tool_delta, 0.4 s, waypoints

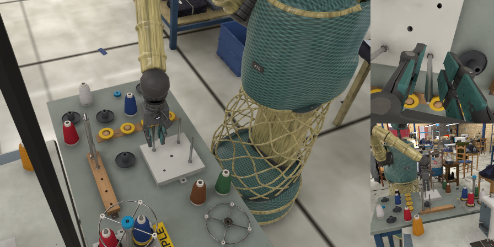R -53 873 790, -1 100 0, -95 -1 -32, 30. Base. Camera 980, 4 71 70, 100 -6 0

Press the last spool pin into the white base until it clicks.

R501520430501500493500 B500500500
